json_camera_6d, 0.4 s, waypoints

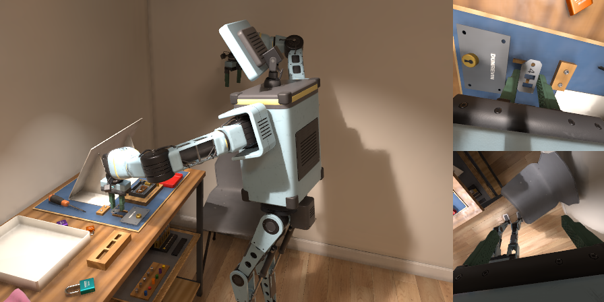R 36 -375 2020, -3 91 40, 54 -32 78, 110. L -448 228 1512, -5 91 40, -95 -16 25, 31. Base. Camera 1728, 3 -91 -40
{"right": {"position": [0.036, -0.375, 2.020], "rotation": [-0.841, -0.243, 0.484, 0.540, -0.322, 0.777], "gripper": 0.110}, "left": {"position": [-0.448, 0.228, 1.512], "rotation": [-0.297, 0.370, -0.880, -0.954, -0.164, 0.253], "gripper": 0.031}, "base": [0.000, 0.000, 0.000]}

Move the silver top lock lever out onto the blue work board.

{"right": {"position": [0.036, -0.375, 2.020], "rotation": [-0.840, -0.243, 0.485, 0.541, -0.323, 0.776], "gripper": 0.110}, "left": {"position": [-0.449, 0.236, 1.516], "rotation": [-0.297, 0.370, -0.880, -0.954, -0.164, 0.253], "gripper": 0.001}, "base": [0.000, 0.000, 0.000]}
